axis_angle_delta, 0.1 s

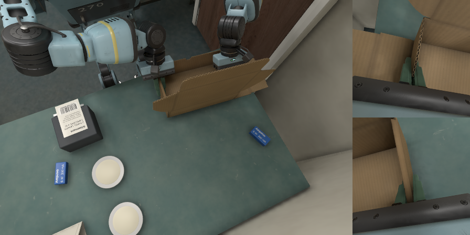R 496 66 38, 50 -7 -86, -10 -99 2, 9. L 558 321 23, 54 -8 -84, -11 -99 2, 3. Base. Camera 820 -54 738, -28 18 -94, 41 91 5

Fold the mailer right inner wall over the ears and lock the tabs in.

right position: 0.1 0.1 0.2; rotation: 0.88 -0.35 0.33 1.5; gripper: 0.6
left position: -0.1 0.2 -1.2; rotation: 0.36 -0.90 0.25 2.0; gripper: 0.4
base: 0.0 0.0 0.0
